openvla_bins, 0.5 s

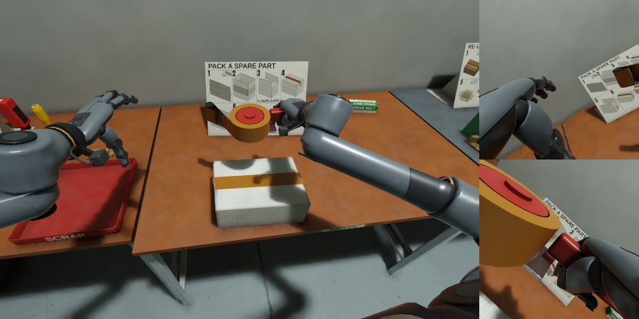R 132 -98 660, -5 43 90, -22 -89 41, 0, tips 30 73 97, 26 72 114, 6 31 74, -11 24 73. L -263 -66 518, 18 19 96, 4 98 -20, 96, tips 17 29 113, 31 -123 112, 6 -124 114, -20 -124 110. Base. Head -14 46. Camera 1443, 0 -70 -72

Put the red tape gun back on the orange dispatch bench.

128 128 128 128 128 128 0 128 128 128 128 128 128 128 128 128 128 128 128 141 91 126 86 99 79 255 128 128 128 128 128 128 128 128 128 128 128 128 128 128 128 128 128
